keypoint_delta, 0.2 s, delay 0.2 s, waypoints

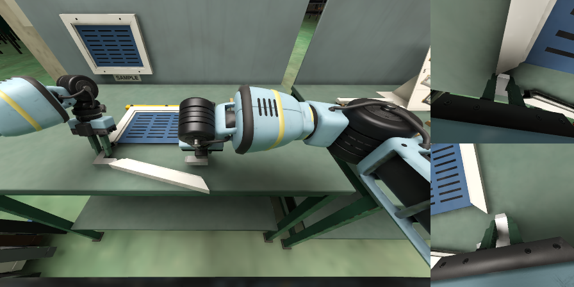R -34 360 307, 0 90 44, 100 0 -1, 23. L -389 386 322, 0 94 -35, 100 -1 0, 23. Base. Head 0 47. Camera 406, 0 73 68, 100 0 0

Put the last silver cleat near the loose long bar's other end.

R595504498511500500490500500 L501499499488501501508501501 B501499500
